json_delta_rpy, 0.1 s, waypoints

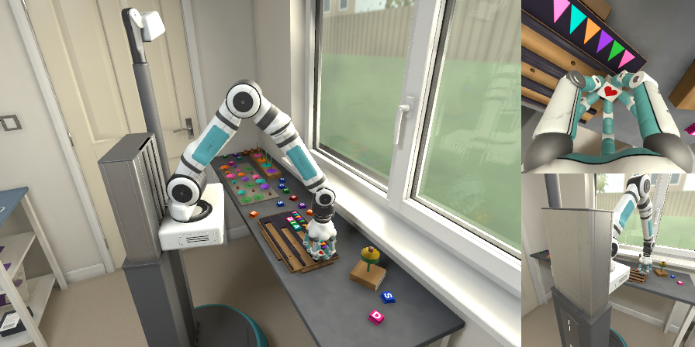R 511 -68 36, -2 0 -100, -6 -100 0, 30, tips 0 -22 146, 22 -7 147, 14 19 147, -14 19 146, -22 -7 147. Base. Camera 243 -909 776, 7 90 -42, 99 -10 -6

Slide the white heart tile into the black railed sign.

{"arm": {"position": {"x": 0.0, "y": -0.4, "z": -0.4}, "rotation": {"roll": 0.3, "pitch": -1.8, "yaw": 0.0}, "grip": 0.10, "thumb": {"thumb_x": 0.0, "thumb_y": 7.0, "thumb_z": -3.0}, "index": {"index_x": -11.1, "index_y": 4.2, "index_z": -5.7}, "middle": {"middle_x": -3.2, "middle_y": -9.9, "middle_z": -4.0}, "ring": {"ring_x": 4.6, "ring_y": -9.4, "ring_z": -5.0}, "little": {"little_x": 10.0, "little_y": 3.9, "little_z": -4.9}}, "base": {"forward": -0.1, "left": 0.1, "turn_left": 0.0}}
